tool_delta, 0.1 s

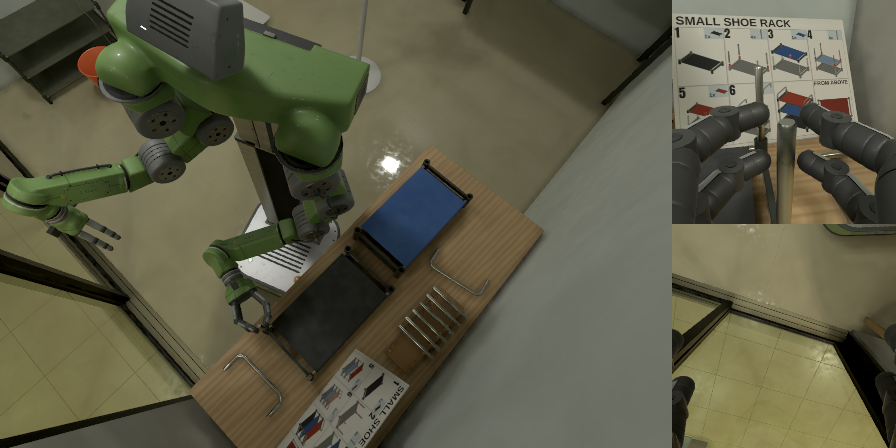R -685 1064 360, 0 100 0, 92 0 -39, 126, tips 18 -74 147, 18 74 147, -18 74 147, -18 -74 147. L -186 1132 105, 56 1 -83, -83 0 -56, 19, tips 18 17 146, 18 -18 146, -18 -16 146, -18 18 147. Base. Camera 1303, 3 94 35, 100 -3 0

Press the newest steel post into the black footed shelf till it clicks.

R500500500500500500500 L504501500500501500501t500500500i500500500m500500500r500500500 B500500500
